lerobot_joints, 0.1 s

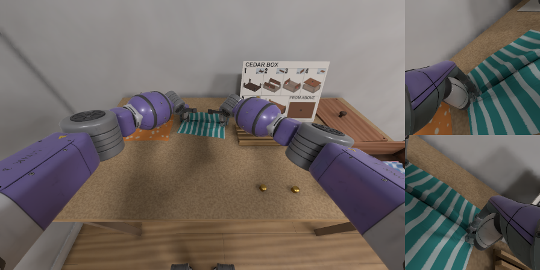R joints 89 16 -77 53 37 -52 53, 690 -104 14, 1 0 -100, 100 -7 1, 0, tips 16 36 123, 21 47 125, 4 44 124, -13 47 122. L joints 95 12 -91 42 56 -41 42, 707 91 15, 1 0 -100, -100 7 -1, 0, tips 16 -51 119, 22 -56 125, 4 -55 125, -13 -51 122. Torso joints 441. Base. Head 0 49. Camera 160 0 522, 66 0 -75, 0 -100 0
{"right_j1.pos": 88.7, "right_j2.pos": 16.4, "right_j3.pos": -77.2, "right_j4.pos": 52.6, "right_j5.pos": 37.5, "right_j6.pos": -52.1, "right_j7.pos": 52.8, "right_grip.pos": 0, "right_thumb_x.pos": 16.0, "right_thumb_y.pos": 35.7, "right_thumb_z.pos": 123.2, "right_index_x.pos": 21.4, "right_index_y.pos": 47.3, "right_index_z.pos": 124.7, "right_middle_x.pos": 3.8, "right_middle_y.pos": 44.3, "right_middle_z.pos": 123.8, "right_ring_x.pos": -13.0, "right_ring_y.pos": 46.6, "right_ring_z.pos": 122.0, "left_j1.pos": 95.3, "left_j2.pos": 12.4, "left_j3.pos": -91.1, "left_j4.pos": 42.2, "left_j5.pos": 55.5, "left_j6.pos": -40.8, "left_j7.pos": 41.7, "left_grip.pos": 0, "left_thumb_x.pos": 15.6, "left_thumb_y.pos": -50.9, "left_thumb_z.pos": 119.4, "left_index_x.pos": 21.9, "left_index_y.pos": -55.6, "left_index_z.pos": 125.1, "left_middle_x.pos": 3.5, "left_middle_y.pos": -54.6, "left_middle_z.pos": 124.5, "left_ring_x.pos": -12.8, "left_ring_y.pos": -50.9, "left_ring_z.pos": 121.9, "t1.pos": 441.1, "forward.pos": 0.0, "left.pos": 0.0, "turn_left.pos": 0.0, "pan.pos": 0.0, "tilt.pos": 48.8}

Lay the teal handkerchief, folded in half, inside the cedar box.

{"right_j1.pos": 88.9, "right_j2.pos": 16.9, "right_j3.pos": -77.0, "right_j4.pos": 53.7, "right_j5.pos": 37.5, "right_j6.pos": -53.0, "right_j7.pos": 52.9, "right_grip.pos": 0, "right_thumb_x.pos": 19.0, "right_thumb_y.pos": 62.5, "right_thumb_z.pos": 111.0, "right_index_x.pos": 18.4, "right_index_y.pos": 29.2, "right_index_z.pos": 115.2, "right_middle_x.pos": 5.4, "right_middle_y.pos": 38.4, "right_middle_z.pos": 120.1, "right_ring_x.pos": -13.0, "right_ring_y.pos": 47.4, "right_ring_z.pos": 122.0, "left_j1.pos": 95.6, "left_j2.pos": 13.0, "left_j3.pos": -91.1, "left_j4.pos": 43.4, "left_j5.pos": 55.3, "left_j6.pos": -41.5, "left_j7.pos": 42.1, "left_grip.pos": 0, "left_thumb_x.pos": 18.2, "left_thumb_y.pos": -66.2, "left_thumb_z.pos": 111.4, "left_index_x.pos": 19.9, "left_index_y.pos": -39.0, "left_index_z.pos": 118.0, "left_middle_x.pos": 4.3, "left_middle_y.pos": -47.5, "left_middle_z.pos": 121.1, "left_ring_x.pos": -12.8, "left_ring_y.pos": -50.3, "left_ring_z.pos": 121.9, "t1.pos": 441.0, "forward.pos": 0.0, "left.pos": -0.1, "turn_left.pos": 0.0, "pan.pos": 0.1, "tilt.pos": 48.8}
